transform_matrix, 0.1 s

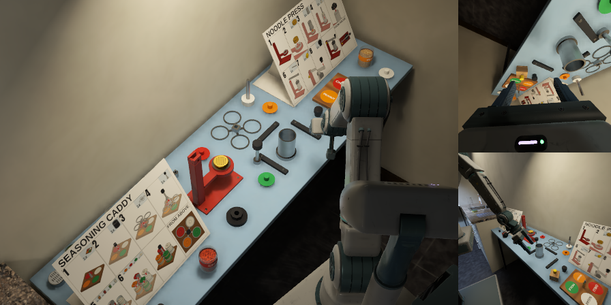R 497 -374 164, 44 -37 -82, 65 76 0, 79. Base. Camera -269 611 1586, 49 -38 -78, -64 -77 -3
matrix: -0.621 0.646 0.444 0.497 0.529 0.764 -0.371 -0.374 -0.578 0.004 -0.816 0.164; gripper: 0.079
base: 0.000 0.000 0.000

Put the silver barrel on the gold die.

matrix: -0.623 0.646 0.441 0.500 0.529 0.763 -0.371 -0.374 -0.576 0.002 -0.817 0.163
base: 0.038 0.000 0.001
